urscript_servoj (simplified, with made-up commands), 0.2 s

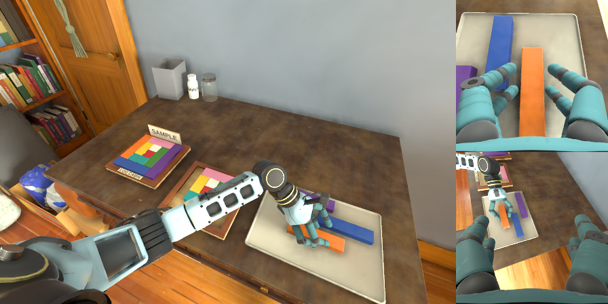R joints 59 61 -24 87 -70 88 -142, 535 -285 344, 32 73 -60, 94 -30 14, 112, tips 19 -66 131, 19 66 131, -19 66 131, -19 -66 131. L joints 34 13 -41 84 67 -72 38, 489 -57 35, 1 -72 -69, -100 -2 0, 41, tips 19 29 131, 19 -29 131, -19 -28 131, -19 28 131. Torso joints 656. Base. Camera 129 35 583, 66 33 -67, 44 -90 0
right: servoj([1.0234, 1.0559, -0.4248, 1.5260, -1.2184, 1.5437, -2.4757])
right: rq_move(0)
right: set_thumb([0.019, -0.066, 0.131])
right: set_index([0.019, 0.066, 0.131])
right: set_middle([-0.019, 0.066, 0.131])
right: set_ring([-0.019, -0.066, 0.131])
left: servoj([0.5927, 0.2299, -0.7202, 1.4596, 1.1686, -1.2544, 0.6598])
left: rq_move(161)
left: set_thumb([0.019, 0.029, 0.131])
left: set_index([0.019, -0.029, 0.131])
left: set_middle([-0.019, -0.028, 0.131])
left: set_ring([-0.019, 0.028, 0.131])
set_torso([0.656])
set_base([0.000, 0.000, 0.0000])

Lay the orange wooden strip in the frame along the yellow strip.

left: servoj([0.5940, 0.2286, -0.7208, 1.4603, 1.1675, -1.2548, 0.6624])
left: rq_move(180)
left: set_thumb([0.019, 0.025, 0.131])
left: set_index([0.019, -0.024, 0.131])
left: set_middle([-0.019, -0.023, 0.131])
left: set_ring([-0.019, 0.023, 0.131])
